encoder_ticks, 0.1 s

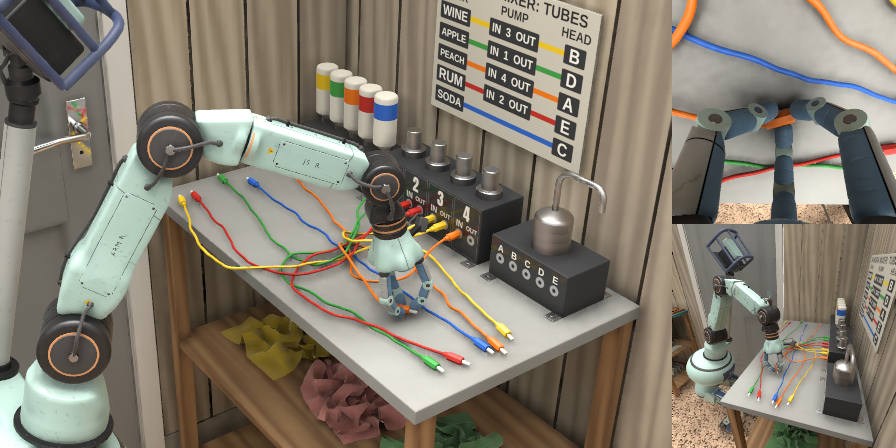R joints 26 9 89 4 58 75, 502 -227 19, 16 -13 -98, -21 -97 9, 14, tips 0 -15 146, 13 7 146, -13 7 146. Torso joints 20. Base. Camera -453 -1343 975, 51 71 -48, 82 -58 1
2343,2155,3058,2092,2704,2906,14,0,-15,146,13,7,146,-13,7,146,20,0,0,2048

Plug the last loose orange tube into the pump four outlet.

2366,2176,3029,2083,2718,2950,0,-1,-10,143,5,6,141,0,2,138,20,0,0,2048
